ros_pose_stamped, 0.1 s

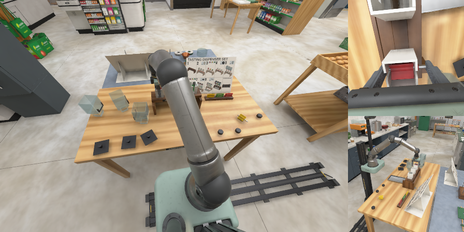R 663 140 182, 0 -1 -100, -100 0 0, 83. Base. Camera 6 138 741, 59 -10 -80, -16 -99 0
pose: {position: {x: 0.6628, y: 0.1401, z: 0.1819}, orientation: {x: 0.707, y: -0.708, z: 0.005, w: 0.002}}
gripper: {position: 0.0831}
base: {forward: 0.0000, left: 0.0000, turn_left: 0.000}

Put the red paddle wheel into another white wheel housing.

pose: {position: {x: 0.6626, y: 0.1400, z: 0.1688}, orientation: {x: 0.707, y: -0.708, z: 0.004, w: 0.002}}
gripper: {position: 0.0731}
